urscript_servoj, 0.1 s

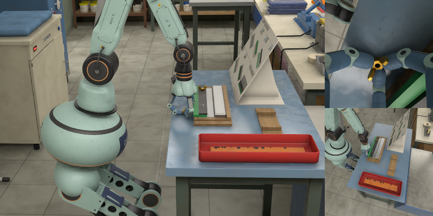R joints 2 3 141 1 25 -1, 273 -13 -2, 0 0 -100, 100 -4 0, 10, tips 0 -16 131, 11 7 131, -9 5 131. Torso joints 149. Base. Camera 305 -1723 758, -6 92 -39, 100 6 -2
servoj([0.0419, 0.0562, 2.4536, 0.0166, 0.4315, -0.0170])
rq_move(238)
set_thumb([0.000, -0.016, 0.131])
set_index([0.011, 0.007, 0.131])
set_middle([-0.009, 0.005, 0.131])
set_torso([0.149])
set_base([0.000, 0.000, 0.0000])

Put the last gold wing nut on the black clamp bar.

servoj([0.0415, 0.0594, 2.4530, 0.0150, 0.4305, -0.0153])
rq_move(255)
set_thumb([0.000, -0.013, 0.131])
set_index([0.007, 0.004, 0.129])
set_middle([-0.007, 0.004, 0.130])
set_base([0.000, 0.000, -0.0001])
